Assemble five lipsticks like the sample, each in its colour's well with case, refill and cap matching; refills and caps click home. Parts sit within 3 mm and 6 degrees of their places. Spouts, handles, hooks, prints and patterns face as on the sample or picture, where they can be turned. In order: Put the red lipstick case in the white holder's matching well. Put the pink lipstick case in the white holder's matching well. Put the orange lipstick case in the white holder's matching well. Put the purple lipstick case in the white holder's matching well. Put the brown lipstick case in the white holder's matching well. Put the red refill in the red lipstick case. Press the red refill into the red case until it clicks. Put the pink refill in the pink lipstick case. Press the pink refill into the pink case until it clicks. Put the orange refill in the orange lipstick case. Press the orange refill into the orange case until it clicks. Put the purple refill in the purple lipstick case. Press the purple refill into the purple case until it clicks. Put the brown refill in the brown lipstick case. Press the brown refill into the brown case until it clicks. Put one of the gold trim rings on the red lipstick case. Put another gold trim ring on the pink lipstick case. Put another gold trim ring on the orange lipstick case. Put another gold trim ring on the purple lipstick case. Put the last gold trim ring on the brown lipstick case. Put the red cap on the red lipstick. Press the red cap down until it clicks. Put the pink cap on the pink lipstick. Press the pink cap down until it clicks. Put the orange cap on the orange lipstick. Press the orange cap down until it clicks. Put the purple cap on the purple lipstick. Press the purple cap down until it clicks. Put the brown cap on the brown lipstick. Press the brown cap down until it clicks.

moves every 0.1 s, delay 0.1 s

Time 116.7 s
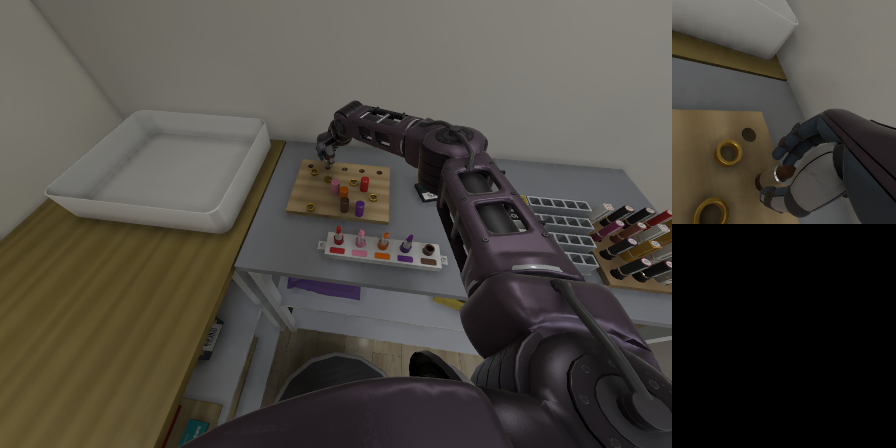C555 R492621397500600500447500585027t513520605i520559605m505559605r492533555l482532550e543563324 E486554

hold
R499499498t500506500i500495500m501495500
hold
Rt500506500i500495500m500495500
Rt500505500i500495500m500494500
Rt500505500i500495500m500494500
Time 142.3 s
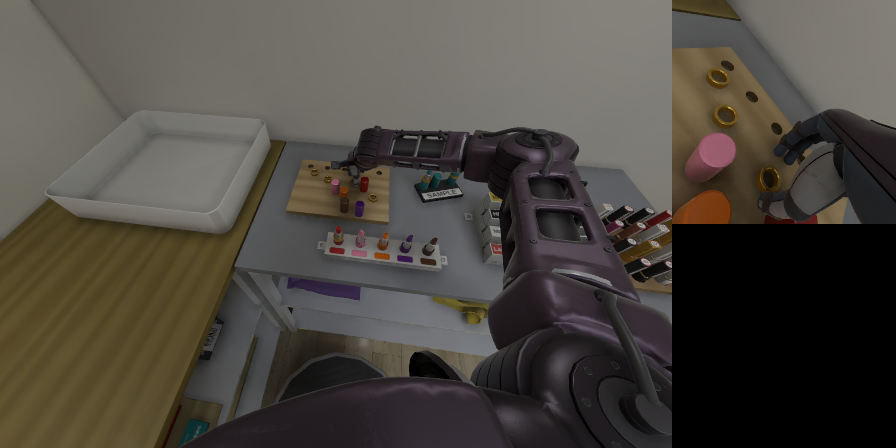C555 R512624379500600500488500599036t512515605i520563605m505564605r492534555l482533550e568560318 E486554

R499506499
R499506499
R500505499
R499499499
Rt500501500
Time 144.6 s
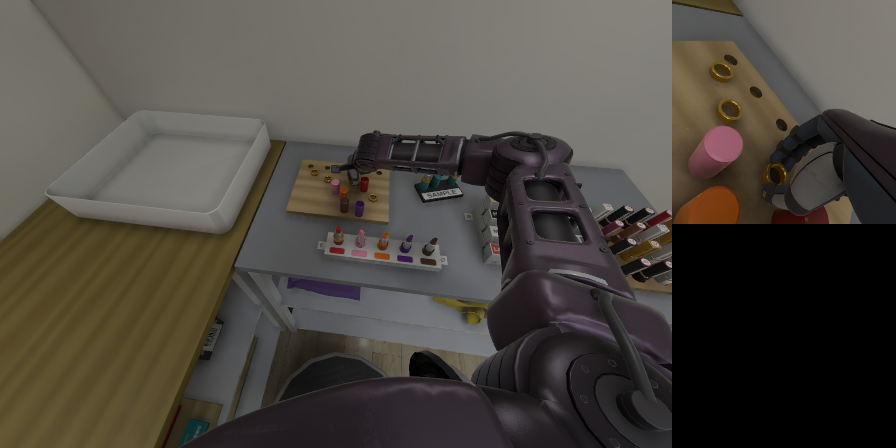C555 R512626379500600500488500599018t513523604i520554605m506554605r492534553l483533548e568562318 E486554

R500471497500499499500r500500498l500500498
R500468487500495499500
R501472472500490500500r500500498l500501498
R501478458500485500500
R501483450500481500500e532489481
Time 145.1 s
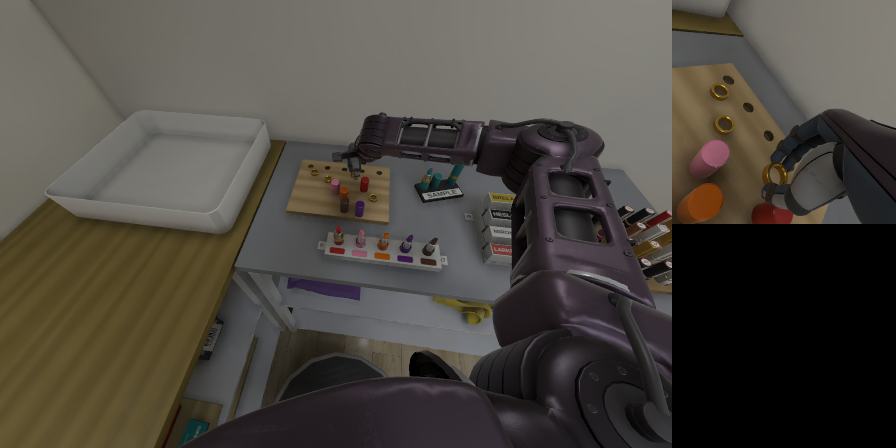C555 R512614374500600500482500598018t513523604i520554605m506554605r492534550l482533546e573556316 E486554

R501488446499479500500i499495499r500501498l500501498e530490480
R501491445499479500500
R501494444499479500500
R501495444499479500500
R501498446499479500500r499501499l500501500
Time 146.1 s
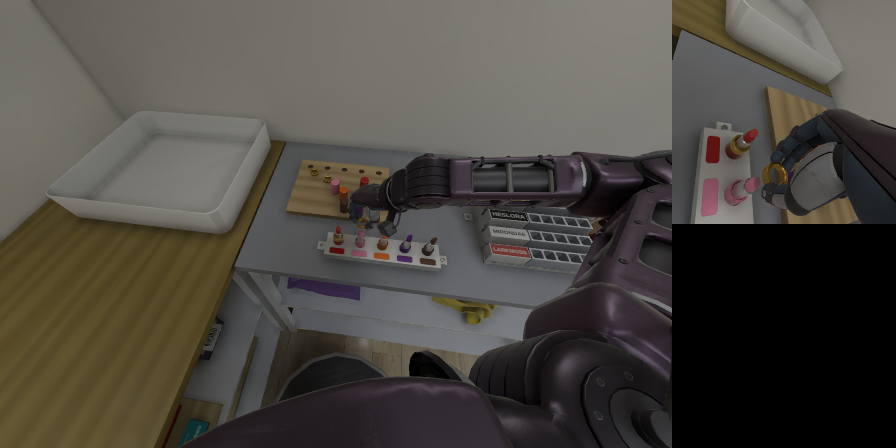C555 R513609329500600501428499570018t513523604i520554605m506554605r491536547l482535543e595554298 E486554

R499501498499499500500
hold
hold
R499504499
R499509499
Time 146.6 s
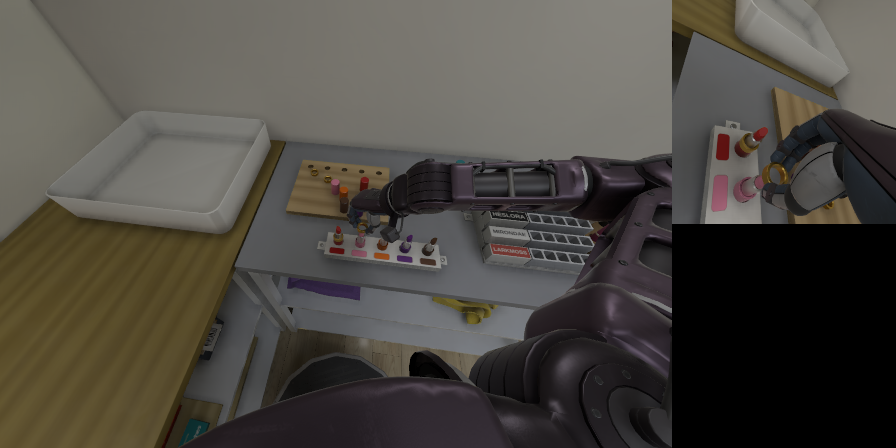C555 R513610327500600500427500568018t513523604i520554605m506554605r491536547l482535543e596554297 E486554

R499515499
R499517499
R499518499501500500500e500505501
R499518499e498504502
R499516499
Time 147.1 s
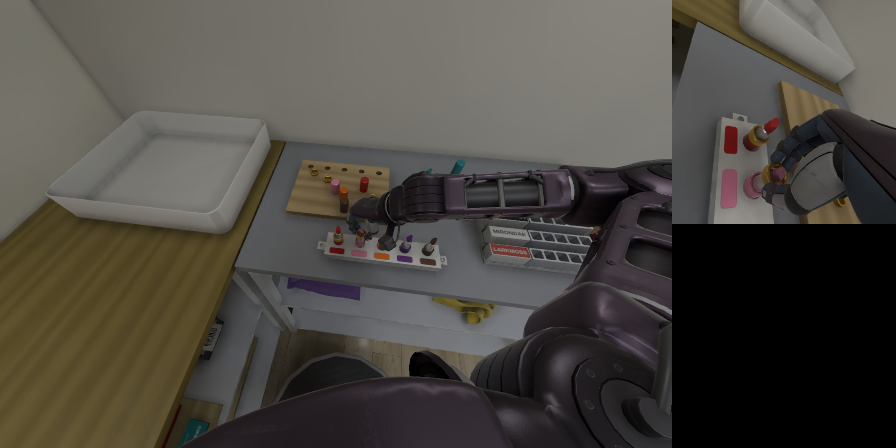C555 R513616327500600500427500568018t513523604i520554605m506554605r491536547l482535543e595557298 E486554

R499513499
R500508500
R500503500
hold
hold
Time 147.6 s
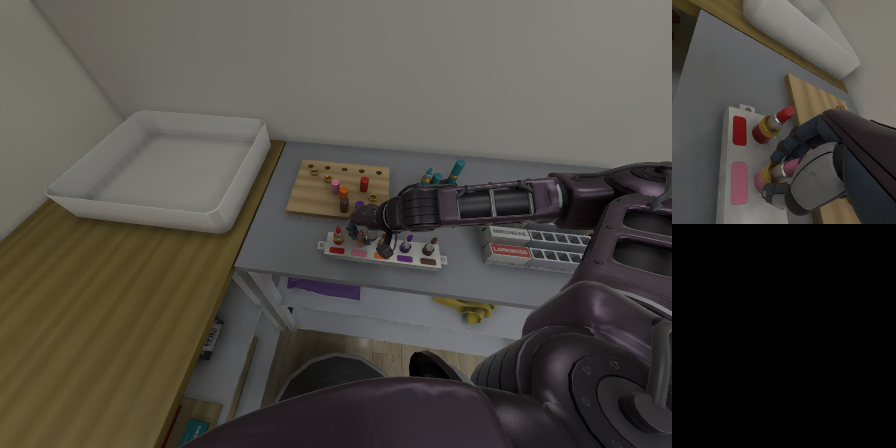C555 R513622327500600501427499568018t513523604i520554605m506554605r491536547l482535543e594558299 E486554

hold
hold
R499500500
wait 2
Rt500508498i500496499m499496499
Rt500503500i500499500m500499500
Rt500499500i500501500m500501500
Rt500497500i500503500m501503500
Rt500495500i500505500m500505500
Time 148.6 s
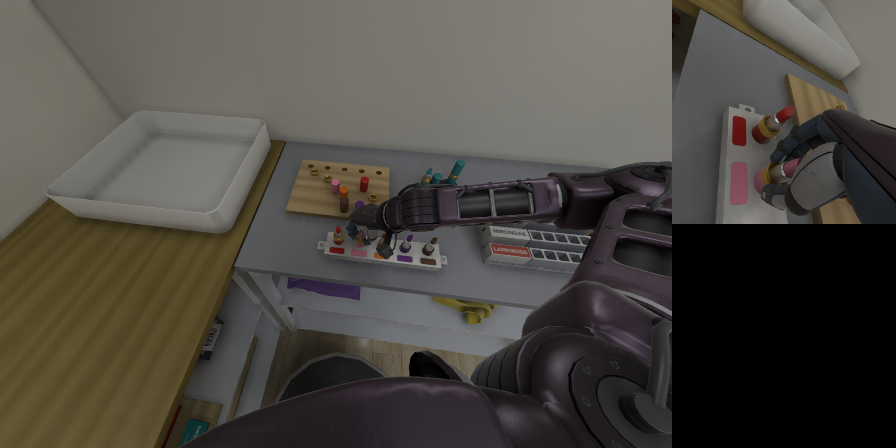C555 R513621327500600501427499568021t513522605i520555605m505555605r491536547l482535543e594558299 E486554

Rt500492500i500509500m500508500r500500503l500498502
Rt500495500i500507500r500499503l500499502
Rt500498500r500498506l500498504
Ri500501500m500501500r500500504
Rr500500503l500500501
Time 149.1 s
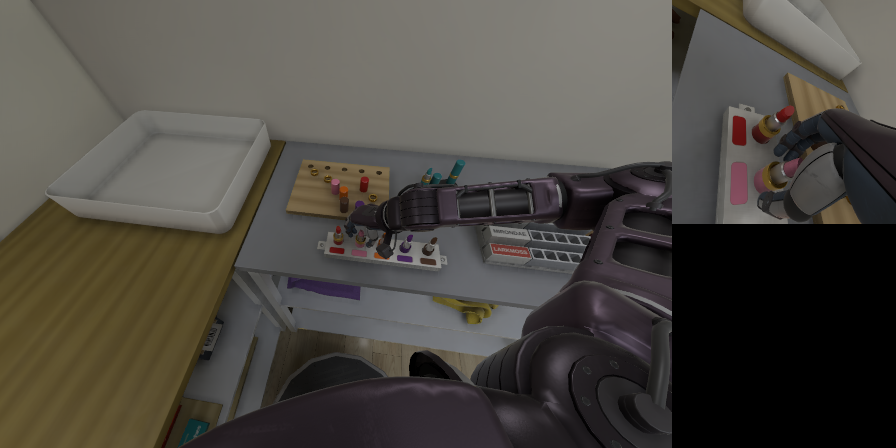C555 R513622327500600501427499568036t512515605i520563605m506563605r491534552l481533546e594558299 E486554

R499499500r500500502l501500501
R499494500l501500501
R499486500r500500502
R498473503500501500500r500500501l500500501
R494465509l500500501
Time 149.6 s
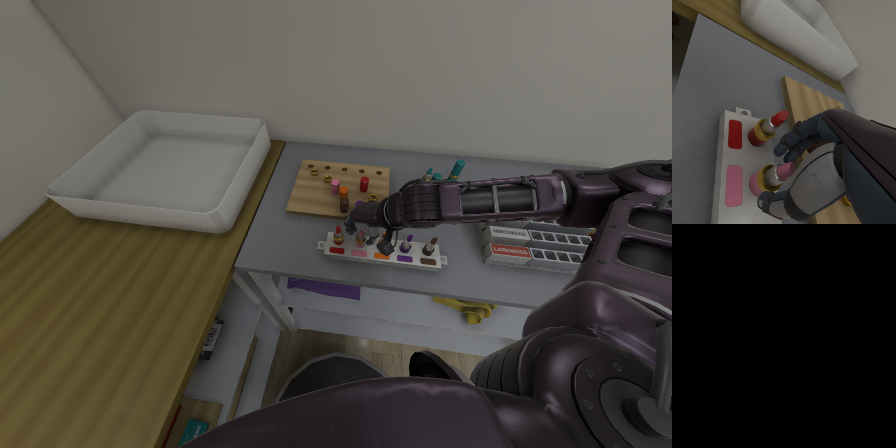C555 R513618327500600500427499568035t513515605i520563605m506563605r491534555l482533548e594558298 E486554

R486468524500503500500l500500501
R479476540500505500500l500500501
R475489550500506500500
R473498553500506500500e465495530
R473505553500506500500l501500501e461499529
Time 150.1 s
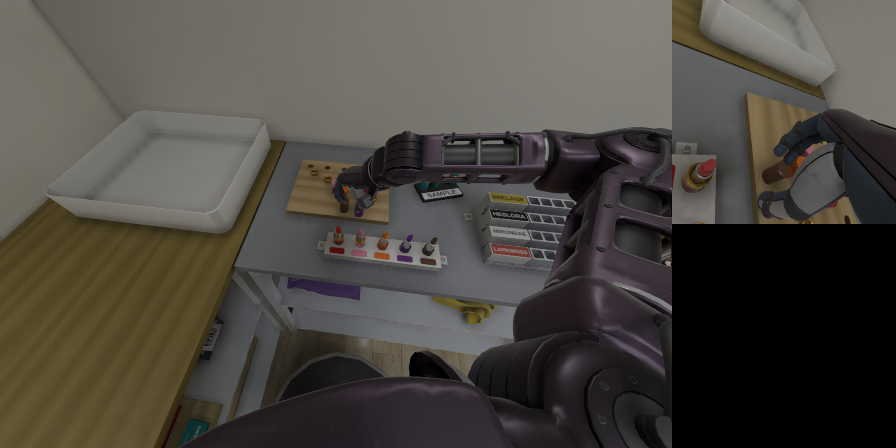C555 R505607344500600500432500573035t513515605i520563605m506563605r491534555l482533549e587552306 E486554

R473509553501507499500e460502526
R473513552501507500500e457507524
R473515553501507500500
R474518552501506500500
R475520550501506500500
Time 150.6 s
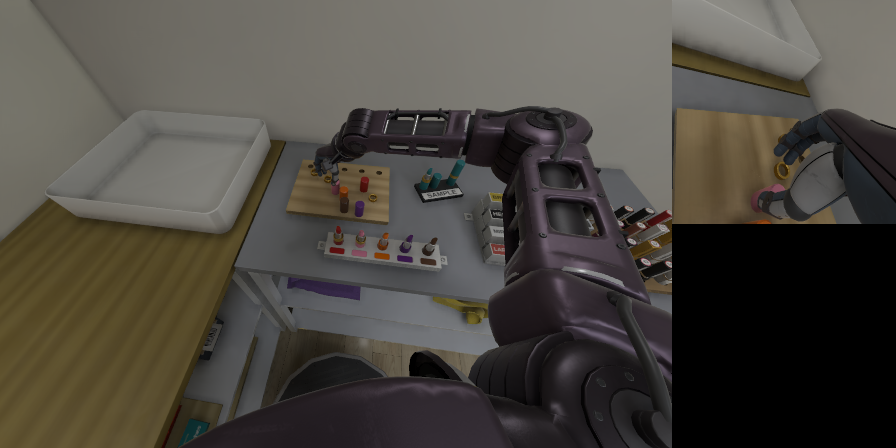C555 R492612370500600499440501580035t513515605i520563605m506564605r491534555l482533550e567553319 E486554

R476521547501506500500
R480521540501505500500
R486518528
R492514516502502500500
R497508506
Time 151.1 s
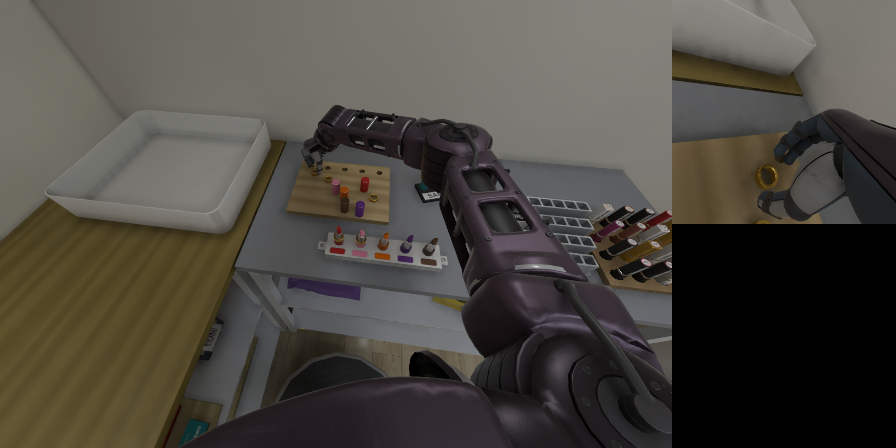C555 R483621389500600499446501584035t513515605i520563605m506564605r491534555l482533550e544562324 E486554

R499504501501501499500
hold
hold
hold
R500500499
R500502499
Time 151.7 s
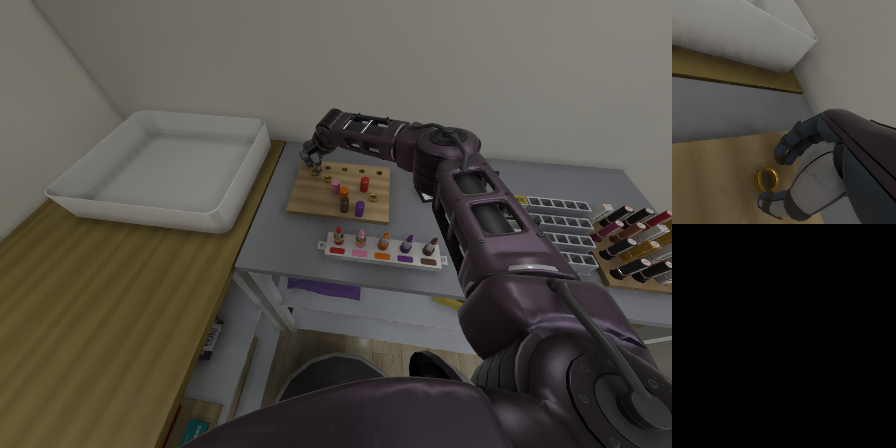C555 R483623391500600500447500585035t513515605i520563605m506563605r491534555l482533550e541563324 E486554

R500504499
R499505499
R499505499
R499506499
R500506499
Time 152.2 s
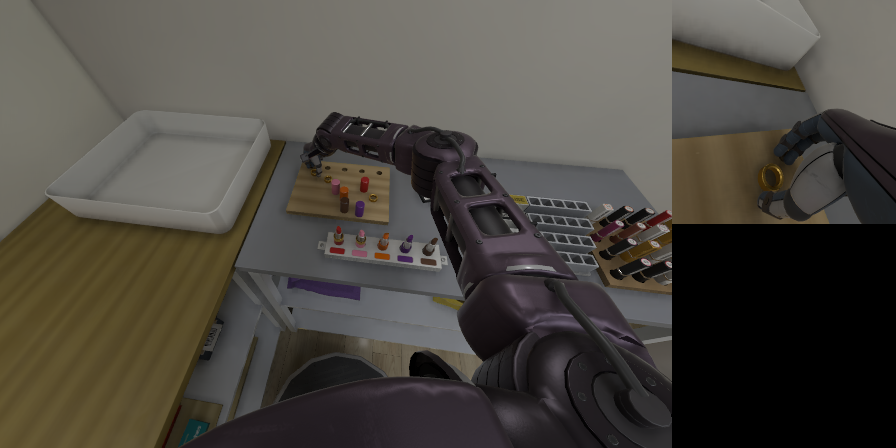C555 R483625391500600500447500585035t513515605i520563605m506563605r491534555l482533550e540565324 E486554

R500506499
R499499499
hold
R499499499
hold
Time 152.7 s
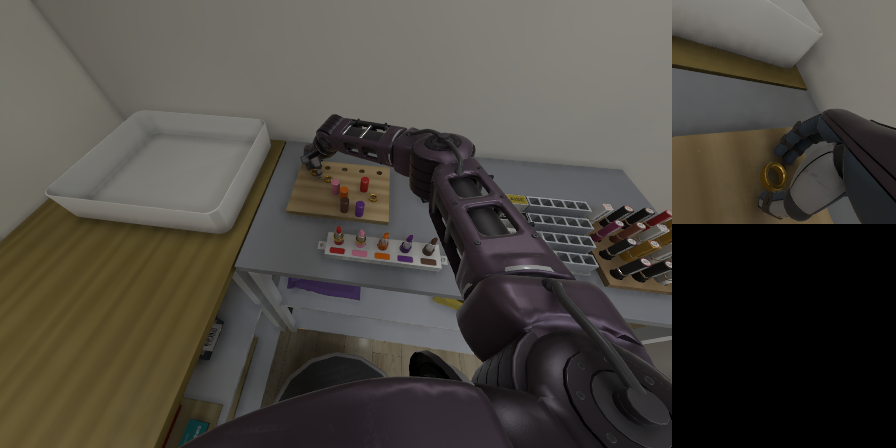C555 R483626391500600500447500585035t513516605i520563605m506563605r491534555l482533550e540565324 E486554

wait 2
Rt500501500i500498500m500499500
Rt500505500i500495500m500495500
Ri500495500
Rt500505500i500495500m500495500
Rt500505500i500495500m500495500
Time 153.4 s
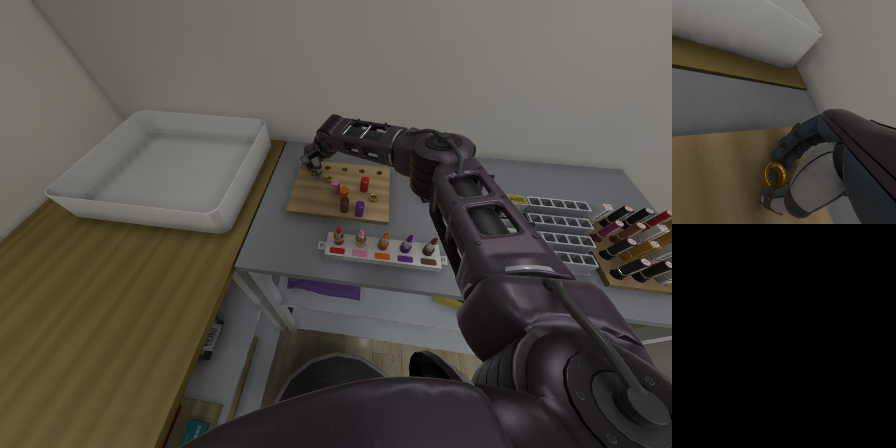C555 R483626391500600500447500585027t513520605i520559605m506559605r491534555l482533550e540565324 E486554

Rt500505500i500494500m500495500
Rt500505500i500494500m500495500
Rt500500499i499499500m500494500
Rt500505499i499498499m500498499
Rt501511497i499496498m499497498r500500498l500500498
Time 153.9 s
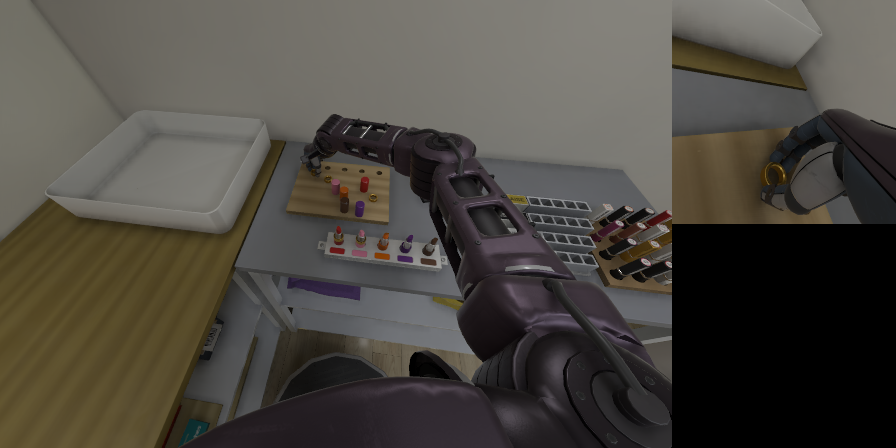C555 R483626391500600500447500585020t512521605i520554606m506553606r491534555l482533550e540565324 E486554

Rt501514497i499495499
R500496498t501512497i499495499m500496498r500500498
R501490496i499493498m500495498r500500498l501500498
R506482489500498500500r500500498
R514475479500496500500r500500498l501500498
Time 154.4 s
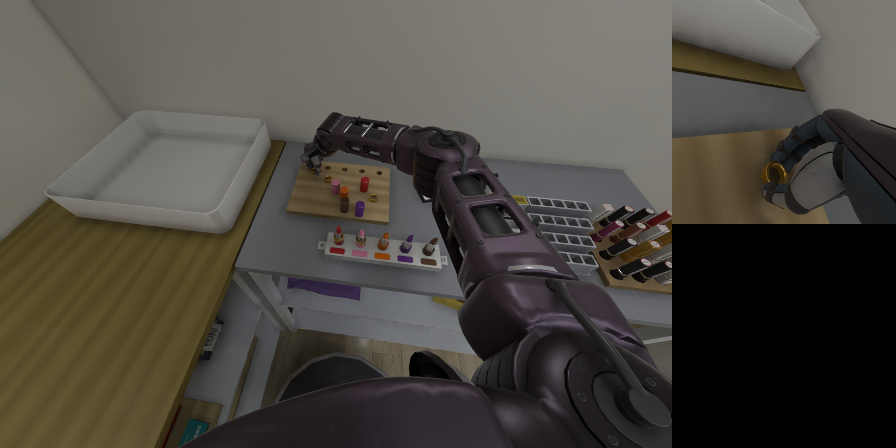C555 R483624390500600500447500585018t513524604i520554606m505554605r492534552l483533547e541564324 E486554

R522472468500495501500
R528475458500494500500r500500498l500500498
R531479452500493500500e556484484
R532483450499492500500e555486479
R533486449499492500500t500511497r500501498l500501498e552488476
